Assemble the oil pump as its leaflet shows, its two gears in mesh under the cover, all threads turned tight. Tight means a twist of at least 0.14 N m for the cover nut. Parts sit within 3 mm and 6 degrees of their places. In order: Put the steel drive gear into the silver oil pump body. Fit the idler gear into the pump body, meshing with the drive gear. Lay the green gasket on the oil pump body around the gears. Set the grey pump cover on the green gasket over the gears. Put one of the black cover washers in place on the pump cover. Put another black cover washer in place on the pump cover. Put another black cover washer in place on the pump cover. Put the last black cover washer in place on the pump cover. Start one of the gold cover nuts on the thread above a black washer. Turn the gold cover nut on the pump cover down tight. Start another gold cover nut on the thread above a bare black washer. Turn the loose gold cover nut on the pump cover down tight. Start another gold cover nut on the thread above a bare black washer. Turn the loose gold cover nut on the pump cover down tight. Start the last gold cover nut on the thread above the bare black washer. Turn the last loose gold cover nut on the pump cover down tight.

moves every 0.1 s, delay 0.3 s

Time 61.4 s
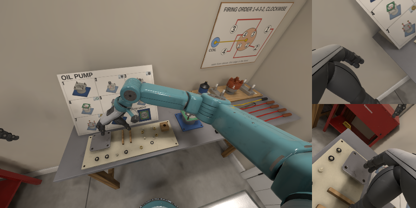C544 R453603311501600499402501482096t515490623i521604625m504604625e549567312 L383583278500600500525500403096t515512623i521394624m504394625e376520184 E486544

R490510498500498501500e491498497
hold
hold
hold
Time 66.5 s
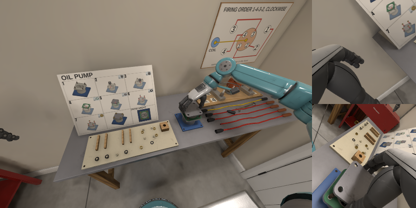C544 R547597340500600500403500476080t515501625i521596625m504596625e614551294 L383583278500600500525500403096t515512623i521394624m504394625e376520184 E486544

hold
R500501500
R500502500
R501503500
R501503500
hold
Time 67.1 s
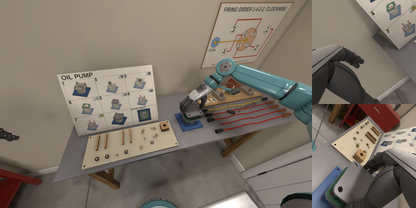C544 R547598340500600500403500476080t515501625i521596625m504596625e614551294 L383583278500600500525500403096t515512623i521394624m504394625e376520184 E486544

hold
hold
R500500499
hold
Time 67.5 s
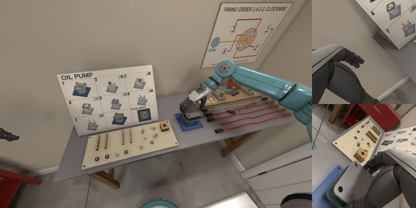C544 R548599340500600500403500476080t515501625i521596625m504596625e614552294 L383583278500600500525500403096t515512623i521394624m504394625e376520184 E486544

R500502500
R499504500
R499506500
R500506500
R500507500
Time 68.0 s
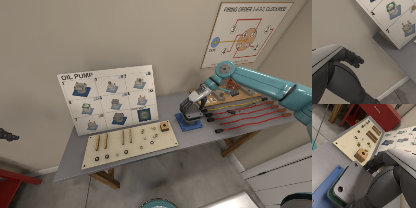C544 R548600340500600500403500476080t515501625i521596625m504596625e614552294 L383583278500600500525500403096t515512623i521394624m504394625e376520184 E486544

R500507500
R500505499
hold
hold
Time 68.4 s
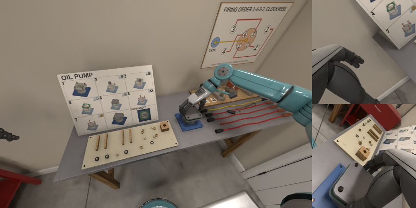C544 R548603340500600500403500476080t515501625i521596625m504596625e614553294 L383583278500600500525500403096t515512623i521394624m504394625e376520184 E486544

hold
R500500500t500521500i500485501m500493500
Rt500507500i500495500m500497500
Rt500499500i500501500m500501500
Rt500499500i500501500
Rt500499500i500502500m500502500
Rt500499500i500502500m500503500
